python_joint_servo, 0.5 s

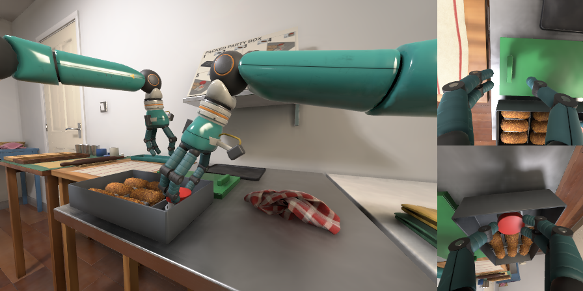R joints 107 15 -62 86 82 -78 -88, 409 219 52, -9 40 -91, -100 0 9, 38, tips 0 -28 145, 12 28 146, -12 26 146. L joints 90 90 -54 88 -88 84 -69, 576 432 101, 20 -1 -98, -2 -100 0, 56, tips 0 37 146, 12 -36 146, -12 -36 147. Torso joints 370. Base. Head 24 4. Camera 177 37 159, 91 40 -7, 40 -92 0
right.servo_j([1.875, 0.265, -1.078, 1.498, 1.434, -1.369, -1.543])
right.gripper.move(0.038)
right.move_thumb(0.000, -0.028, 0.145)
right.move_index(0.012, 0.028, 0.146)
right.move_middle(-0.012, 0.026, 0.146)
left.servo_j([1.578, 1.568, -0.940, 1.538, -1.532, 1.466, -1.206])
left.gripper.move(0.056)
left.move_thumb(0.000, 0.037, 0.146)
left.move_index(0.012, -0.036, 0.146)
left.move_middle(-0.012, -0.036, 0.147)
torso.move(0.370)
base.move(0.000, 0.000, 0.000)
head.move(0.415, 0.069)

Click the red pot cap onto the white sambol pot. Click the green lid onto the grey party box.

right.servo_j([1.865, 0.257, -1.089, 1.484, 1.428, -1.366, -1.551])
right.gripper.move(0.023)
right.move_thumb(0.000, -0.005, 0.137)
right.move_index(0.012, 0.008, 0.139)
right.move_middle(-0.012, 0.008, 0.140)
left.servo_j([1.578, 1.566, -0.940, 1.536, -1.532, 1.467, -1.208])
left.move_index(0.012, -0.036, 0.147)
